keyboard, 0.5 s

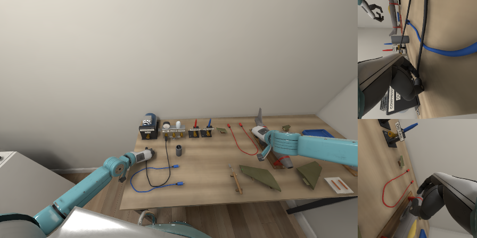R 407 496 356, 48 86 16, -22 -6 97, 8, tips 18 31 106, 18 64 107, 6 43 74. L -190 637 375, -12 69 71, -98 5 -21, 0, tips 17 -36 106, 19 -55 108, 7 -44 70. Base. Head 12 44. Camera 639, 0 70 72, 100 0 0

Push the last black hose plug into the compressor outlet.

R> x1 L> d3 r36 e6 thumb 0 3 1 index 0 -3 2 middle 0 0 -4
